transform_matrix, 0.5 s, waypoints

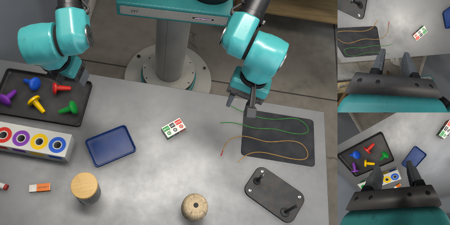R 676 -245 246, -21 14 -97, 28 96 7, 58. L 697 210 235, 16 -10 -98, -28 -96 6, 39. Camera 1167 20 1071, -45 0 -90, -10 99 5
right matrix: -0.938 0.277 -0.210 0.676 0.252 0.958 0.136 -0.245 0.239 0.075 -0.968 0.246; gripper: 0.058
left matrix: 0.948 -0.276 0.162 0.697 -0.261 -0.960 -0.105 0.210 0.184 0.057 -0.981 0.235; gripper: 0.039

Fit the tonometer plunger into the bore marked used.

right matrix: -0.618 0.670 -0.411 0.739 0.515 0.740 0.432 -0.095 0.594 0.055 -0.803 0.141
left matrix: 0.669 -0.668 0.326 0.708 -0.575 -0.743 -0.344 0.077 0.472 0.043 -0.881 0.115; gripper: 0.020
